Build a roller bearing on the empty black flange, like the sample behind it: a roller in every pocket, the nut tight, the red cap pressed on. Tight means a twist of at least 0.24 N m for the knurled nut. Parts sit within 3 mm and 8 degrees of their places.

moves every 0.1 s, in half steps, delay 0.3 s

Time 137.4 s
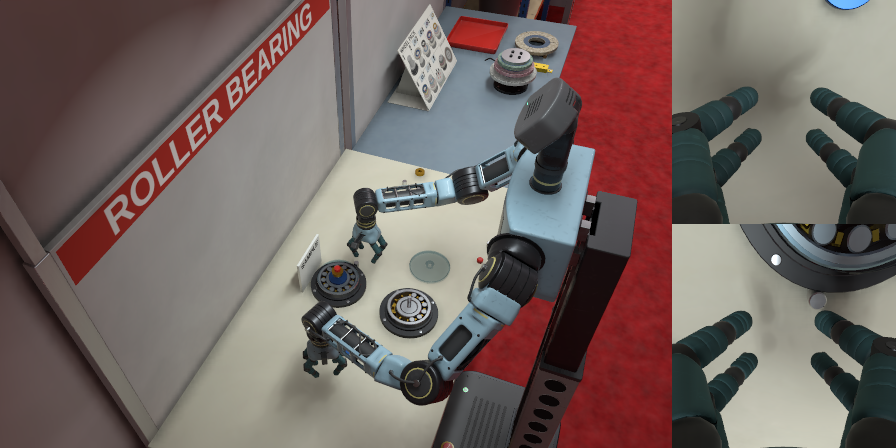C546 R502862559501600499413501549045t519470631i519530631m481530631r481470631e580798563 L472856454500600500600500510037t518527631i519473631m481474631r481526631e531792406

R497506503501508502500
hold
hold
hold
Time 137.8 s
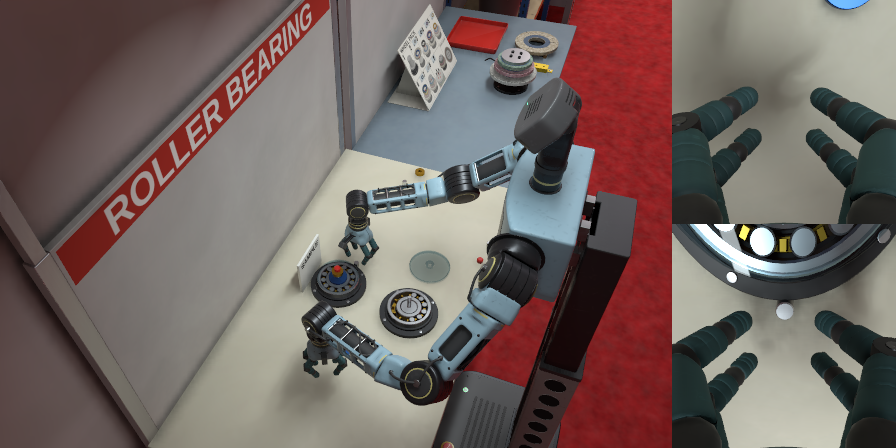C546 R498865560501600500421501562045t519470631i519530631m481530631r481470631e572793560 L472856454500600500600500510037t518527631i519473631m481474631r481526631e531792406

hold
hold
R505498502
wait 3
R504514500t500506500i500494500m500494500r500506500
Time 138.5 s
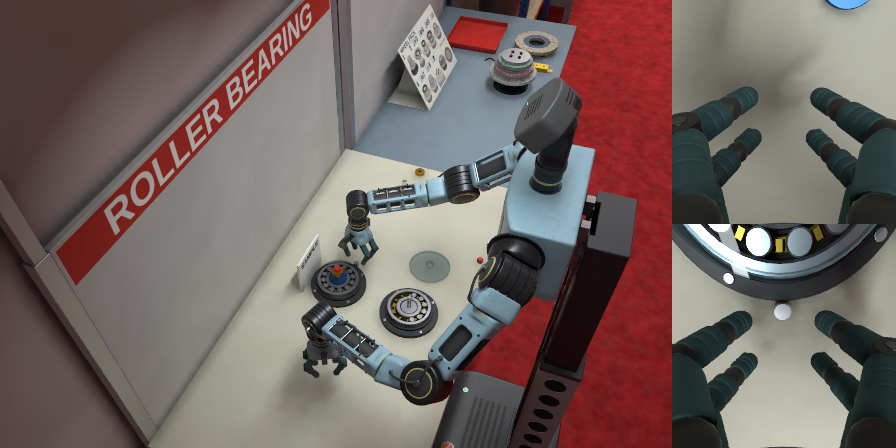C546 R497865560500600500422500562045t519470631i519530631m481530631r481470631e573793560 L472856454500600500600500510037t518527631i519473631m481474631r481526631e531792406

R504528500t500512500i500488500m500488500r500513500
R504532500t500512500i500488500m500488500
R504524500t500512500i500488500m500487500r500513500
R503514501t500502500i500496499m500496499r500504499
Rt500507498i500489496m500489496r500511496
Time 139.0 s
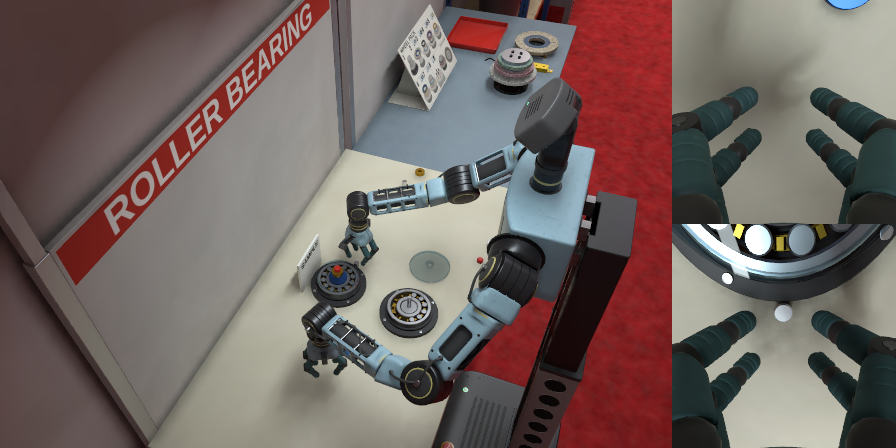C546 R498867561500600500422500562039t519472631i519528631m481528631r481472631e572793559 L472856454500600500600500510037t518527631i519473631m481474631r481526631e531792406

R503502501t500502499i500497499m500497499r500503499
Rt500507498i500490497m500490497r500510497
Rt500512496i500483494m500485494r500515494
Rt500514494i500479490m500482491r500518491
